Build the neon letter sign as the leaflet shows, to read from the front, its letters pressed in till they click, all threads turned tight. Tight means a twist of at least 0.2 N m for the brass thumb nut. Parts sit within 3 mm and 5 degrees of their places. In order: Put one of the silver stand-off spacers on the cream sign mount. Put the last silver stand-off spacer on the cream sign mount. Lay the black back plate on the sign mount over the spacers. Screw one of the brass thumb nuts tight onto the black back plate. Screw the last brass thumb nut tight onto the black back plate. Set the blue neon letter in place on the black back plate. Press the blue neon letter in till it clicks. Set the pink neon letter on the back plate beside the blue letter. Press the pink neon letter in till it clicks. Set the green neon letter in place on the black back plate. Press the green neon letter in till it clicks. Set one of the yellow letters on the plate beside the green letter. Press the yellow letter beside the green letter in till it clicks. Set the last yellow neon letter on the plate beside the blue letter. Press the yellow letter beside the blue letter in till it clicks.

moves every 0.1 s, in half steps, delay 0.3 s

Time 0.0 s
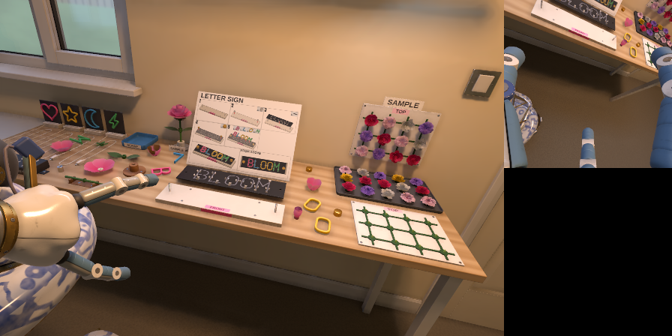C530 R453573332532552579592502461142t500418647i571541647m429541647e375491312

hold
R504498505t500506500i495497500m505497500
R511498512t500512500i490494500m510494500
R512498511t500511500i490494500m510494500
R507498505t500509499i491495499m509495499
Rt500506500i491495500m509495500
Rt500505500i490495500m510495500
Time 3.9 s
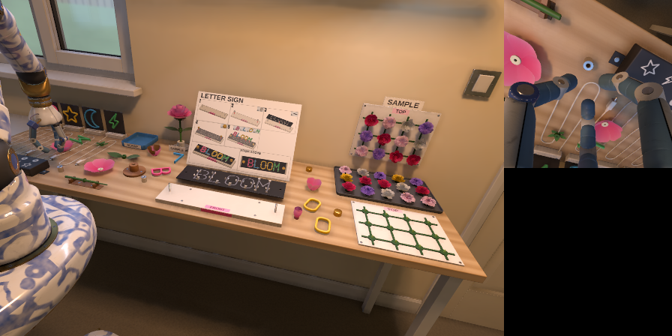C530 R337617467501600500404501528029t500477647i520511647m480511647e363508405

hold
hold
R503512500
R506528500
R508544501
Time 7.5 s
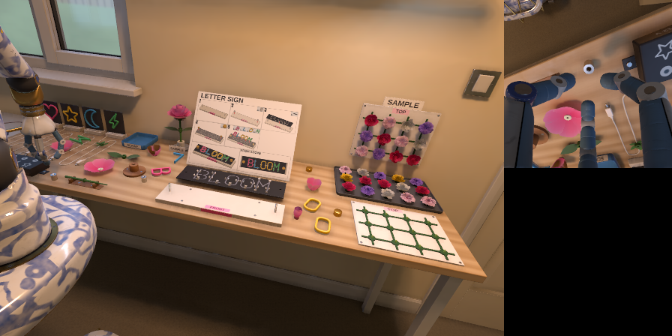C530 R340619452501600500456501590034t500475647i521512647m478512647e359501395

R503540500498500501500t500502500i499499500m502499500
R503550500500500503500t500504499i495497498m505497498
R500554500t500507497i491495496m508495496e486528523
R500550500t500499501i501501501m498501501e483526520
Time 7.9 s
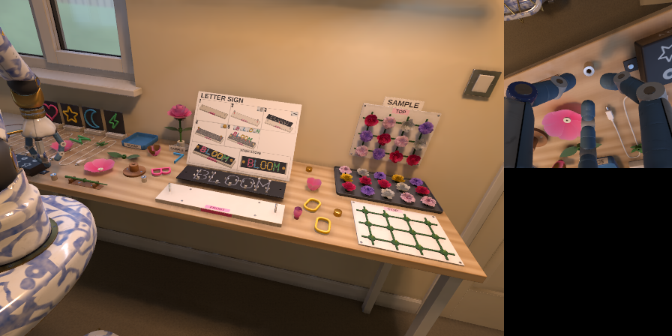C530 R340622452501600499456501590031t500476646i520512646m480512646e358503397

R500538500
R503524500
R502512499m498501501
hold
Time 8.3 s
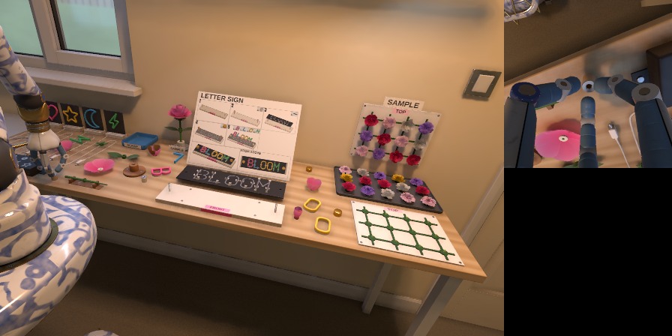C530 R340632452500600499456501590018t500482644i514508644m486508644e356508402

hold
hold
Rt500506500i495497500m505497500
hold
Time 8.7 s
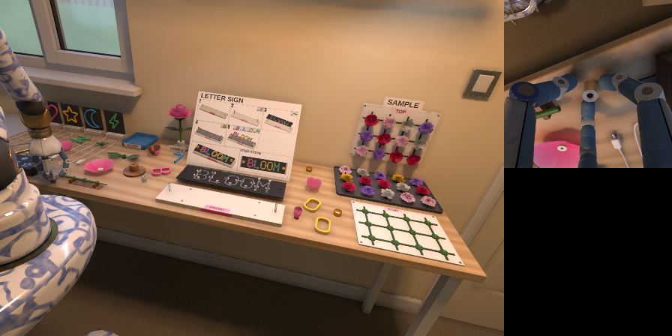C530 R340636452500600499456501590029t500477647i519511647m480511647e355510404

Rt500506500i495497500m505497500
Rt500506500i495497500m505497500
Rt500506500i495497500m505497500
Rt500506500i495497500m505497500
Rt500504498i495497497m505497497
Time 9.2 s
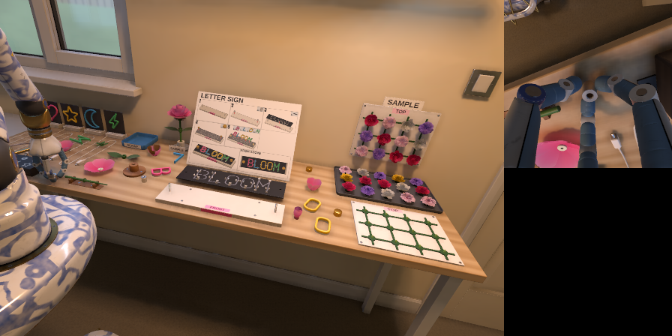C530 R340636452500600499456501590018t500484647i515509647m485509647e355510404

Rt500508495i489493493m512493493
Rt500513492i483490489m517490489
Rm517490489
Ri484492490
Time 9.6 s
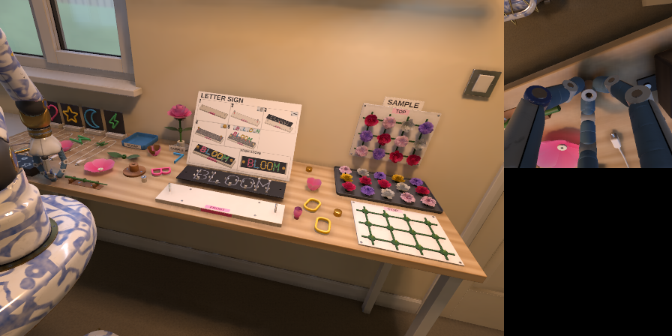C530 R340636452500600499456501590013t500487648i513508648m486508648e355510403

hold
hold
R500480500
R500458500
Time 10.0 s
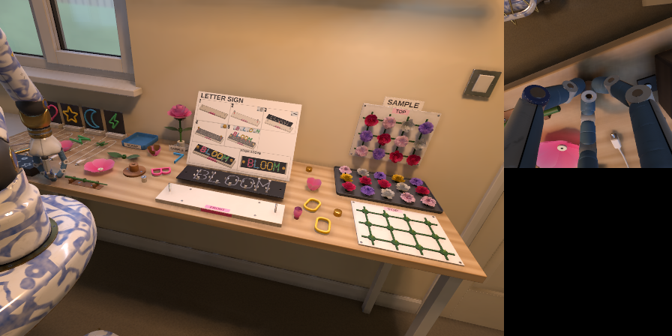C530 R340636452500600499456501590011t500488646i512506646m487507647e355510404

R504440499505504503500
R510432499514508507500
R523432496526510512500
R536440493539512517500
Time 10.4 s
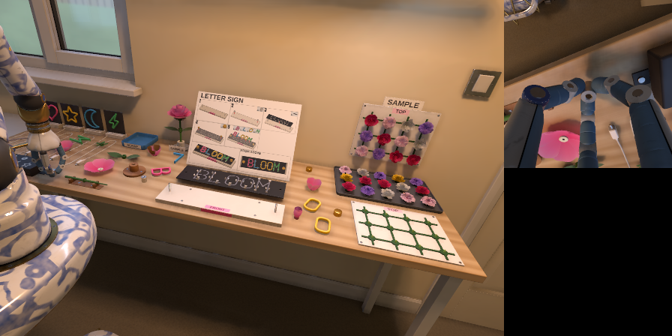C530 R340630452500600500456500590011t500488646i512506646m487507647e356508402

R549454492544514520500
R559466494543516518500
R570476498533516511500
R576482502520518504500i484493491
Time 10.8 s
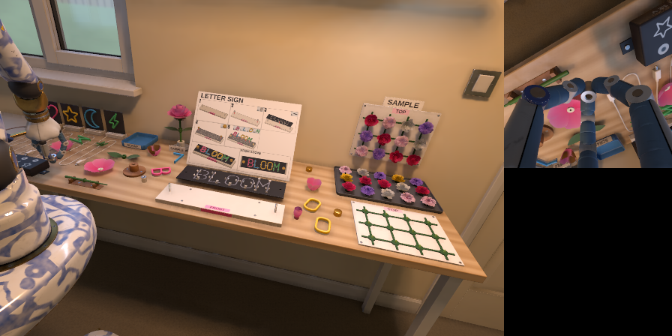C530 R344618452492598519464479591011t500488646i512506646m487507647e365495389

R589490507506524500500
R604496510499528498500
R614500509496530498500
R619500508497532500500
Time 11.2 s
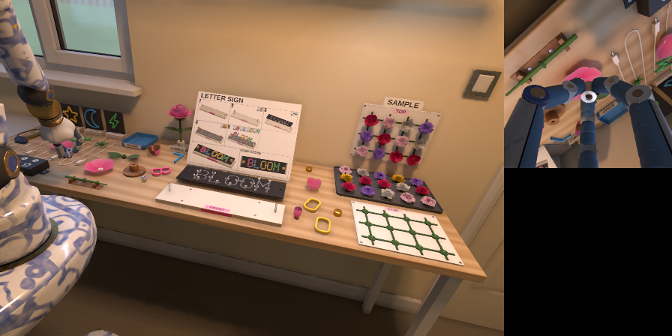C530 R361612453488589544480454586011t500488646i512507646m487507647e380488382

R619500502499532498500
R619500497497532497500
R618500490499530498500
R619502484499530498500
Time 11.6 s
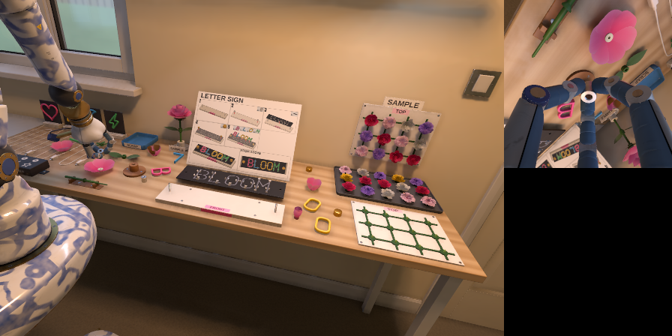C530 R382611454497590544498456590011t500488646i512507646m487507647e388487382

R611502475496528498500
R596500470492524499500
R585500466479522503500
R575504467464520510500
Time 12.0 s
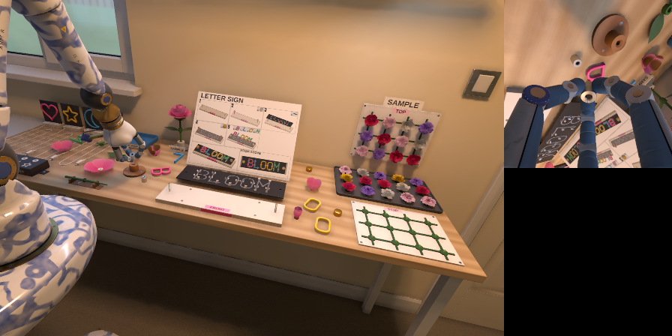C530 R412612452508590542520457588011t500488646i512507646m487507647e395487381

R570506471457516514500
R570510476456514517500
R562518483465512515500
R549528489477510510500i484494491m518491489
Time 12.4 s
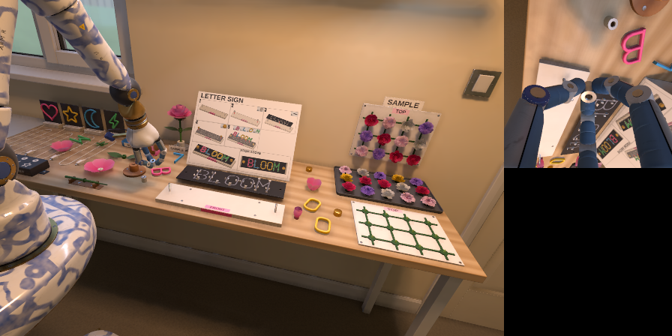C530 R429612444509597522536476590011t500488646i512507646m487507647e398488383

R529534493488506505500
R511536498496504501500e508524530
R500524500
hold
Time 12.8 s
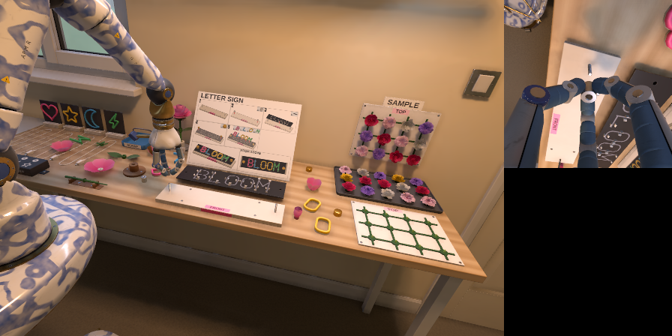C530 R441616440500600501544499590011t500488646i511507646m487507647e404495395

hold
hold
R500500500
R498504501
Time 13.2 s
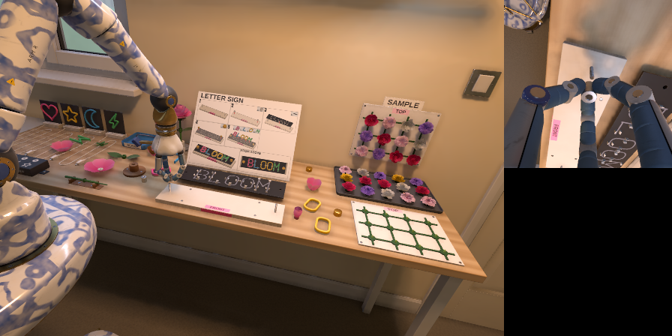C530 R442621440500600499545501589011t500488646i511508646m487507647e405499399

R497508503
R495508504
R495508504
R497510503
R498510501
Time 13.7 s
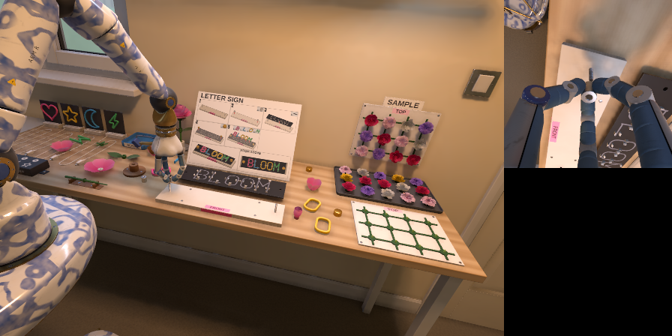C530 R441622440500600499545501589011t500488646i511508646m487507647e405499400

R498510501
R500510500
R500510500
R500510500
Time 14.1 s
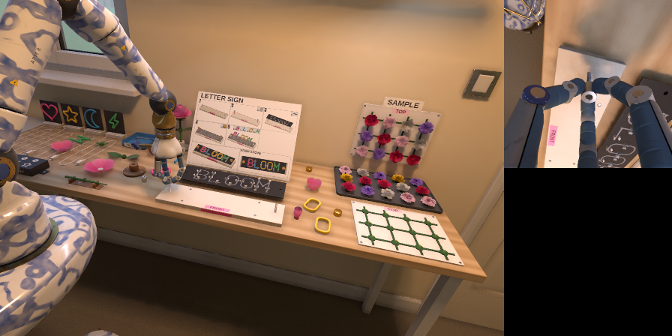C530 R441624441500600499545501589011t500488646i511508646m487507647e405500401

R500510500t499511494m519491488
R500510500
R500510500
R500510500
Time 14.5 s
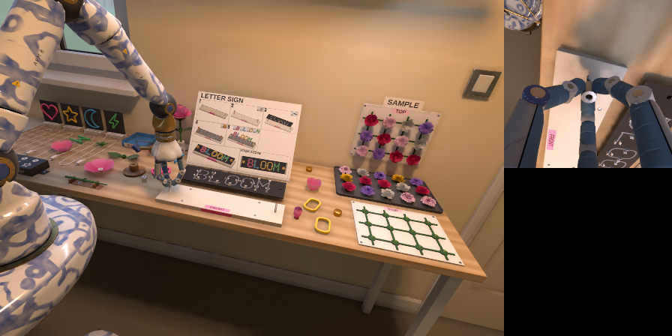C530 R441627441500600499545501589011t500488646i511508646m487508647e406501402

R500508500
R500508500
R500510500
R500510500
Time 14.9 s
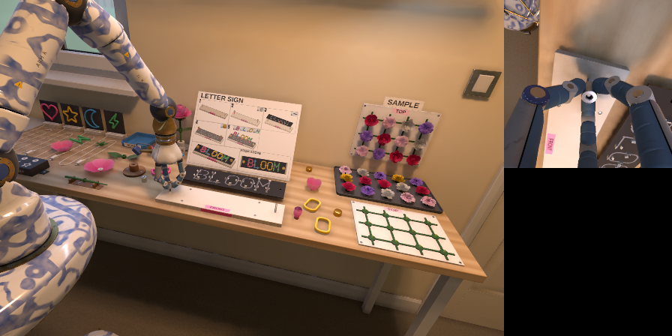C530 R441629441500600499545501589011t500488646i512508646m487508646e407503403

R500510500
R500510500
R500510500
R500510500
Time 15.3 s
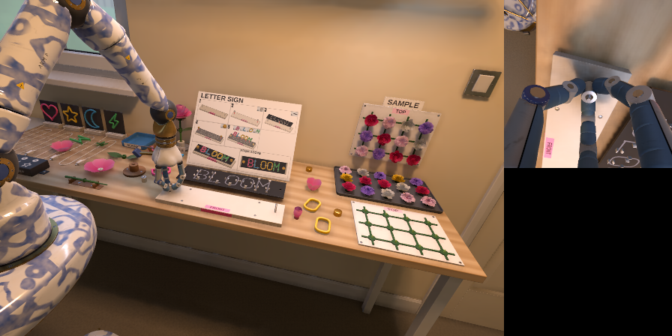C530 R441631441500600499545501589011t500488646i512508646m487508646e407504404

Rt499510494
R503502500t499510495
hold
R500502500
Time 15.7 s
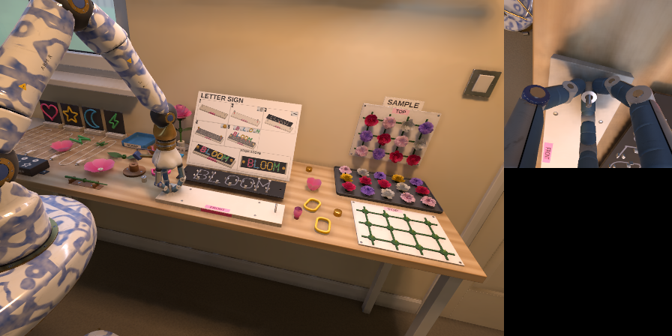C530 R441633441500600499545501589011t500488646i512508646m487508646e408505406

R500500500
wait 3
Rt499510495i485494492m518491489
Rt500505498i493497497m509496496
R500502500t500499500i499500500m500500501
Ri501500500m499500500
Rt500498500i501501500m499501500
Ri502501499m498501499
Rt500497500i503502500m497502500
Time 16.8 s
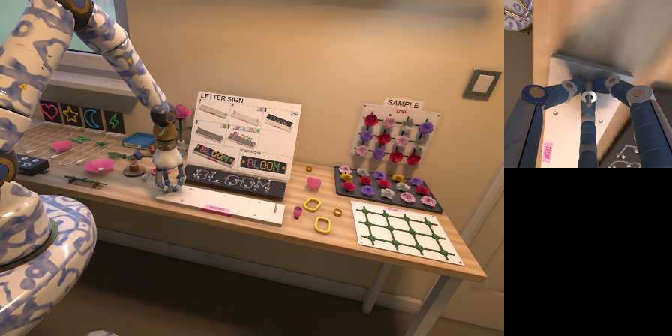C530 R441633441500600499545501589013t500487646i512508647m487508647e408505406

Rt500491500i507504500m493504500
Rt500490500m493505500
Rt500490500i506503500m493504500
Rm495503500
R500490500t500499501i502501501m499500501
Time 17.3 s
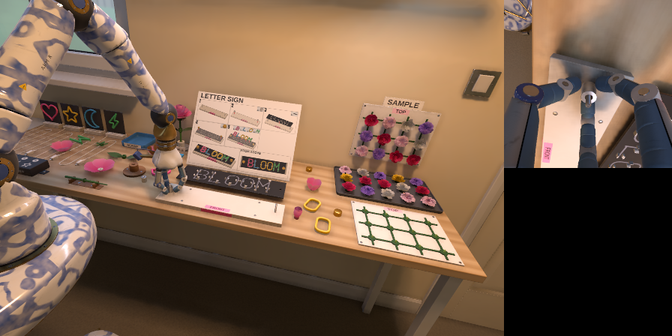C530 R441633441500600499545501589024t500480646i517510646m482510646e408505406

R500472500t500504499i495497499m505497499
R500454500503498500500t500510497i488493496m512493496
R497442503503494500500t500513495i484491492m516491492
R488444513507490496500t500499501i501501501m499500501
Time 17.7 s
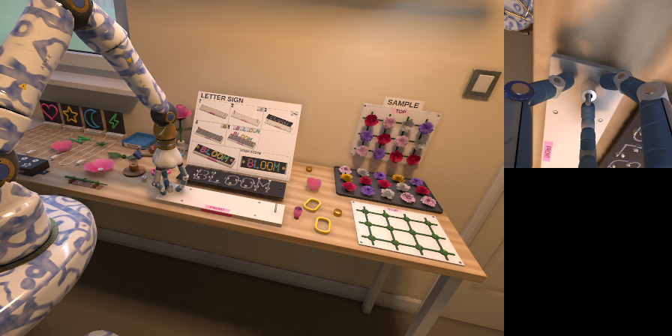C530 R441632441500600499545501589035t500474647i521512646m477513646e408505405

R473456526518484490500t500494503i509505504m493504504
R454470535519476489500
R436482540516468491500
R429492541503464497500
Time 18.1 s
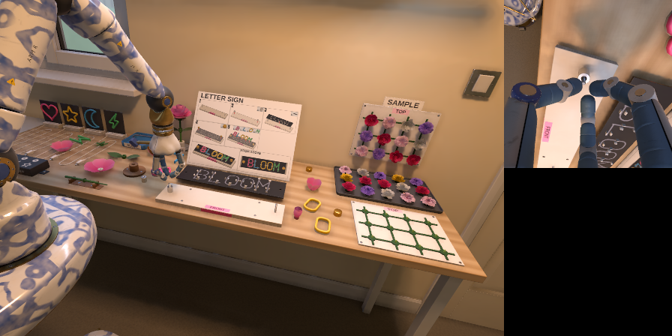C530 R440621443501600502542498591010t500484643i509505642m489506642e405498398

R426496540487464503500
R435500538480470504500
R444502533481478506500
R457506524486488505500
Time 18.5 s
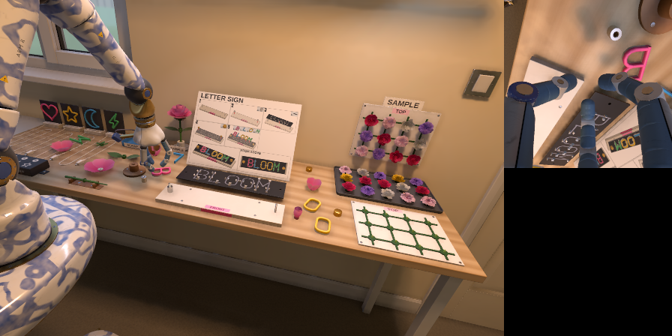C530 R425617452504599512517488598029t500477647i519511646m481511646e399494394

R472512517494494502500
R485512510
hold
hold
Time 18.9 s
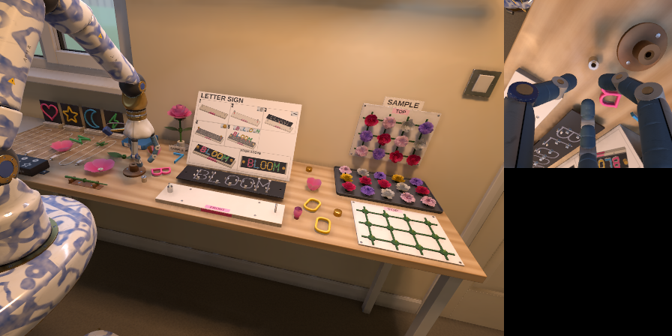C530 R414618458500600499503501600029t500477647i519511646m481511646e395499401

R502502499
R500512500
R500526500
R503540500500502500500
R503550500
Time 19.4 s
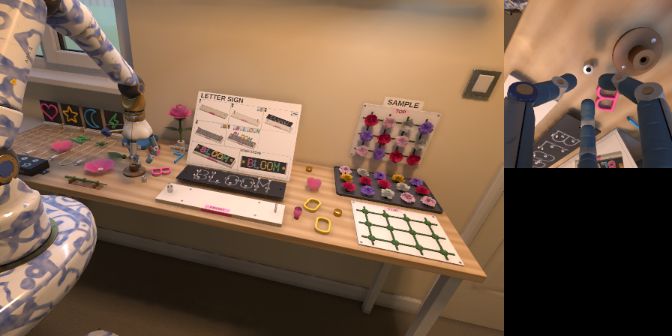C530 R413619459500600500502500600029t500477647i519511646m481511646e394500403

R501554502
R500550500500500500500
R500538500
R500524500
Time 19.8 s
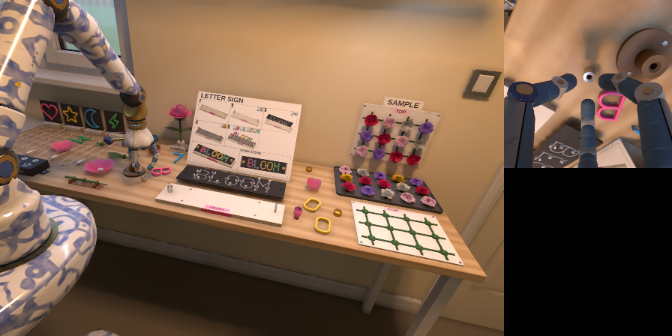C530 R413627459500600499503501600029t500477647i519511646m480511646e396504407

R500512500
hold
R502500499
hold
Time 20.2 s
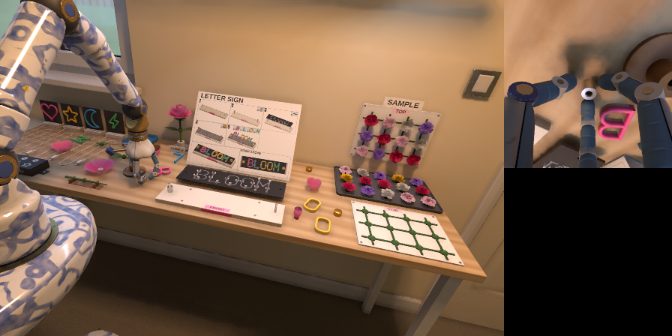C530 R413636459500600499503501600029t500477647i519511646m480511646e397509412

hold
hold
Rt500505500i496498500m504498500
hold
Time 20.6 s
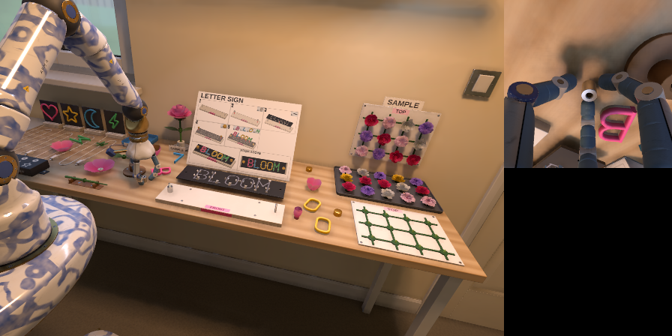C530 R413636459500600499503501600029t500477647i519511646m480511646e397509412

Rt500505500i496498500m504498500
Rt500505500i496498500m504497500
Rt500505500i496498500m504498500
Rt500505500i496498500m504497500
Rt500505500i498499500m502499500
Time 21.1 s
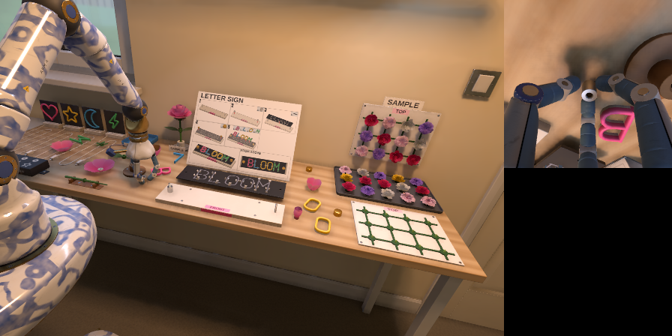C530 R413636459500600499503501600021t500482647i516509647m484509647e397509412

Rt500503498i495497497m505497497
Rt500507496i489493494m511494494
Rt500511493i484490490m517491490
Rt500512493i483491490
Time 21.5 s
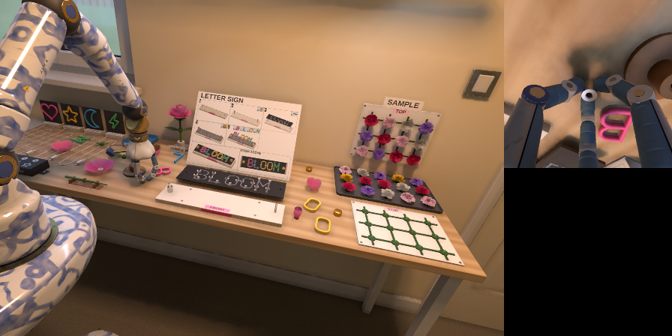C530 R413636459500600500503500600014t500487647i514508647m486508647e397509412

Rt500511494
Rm515492491
Ri484490490
hold
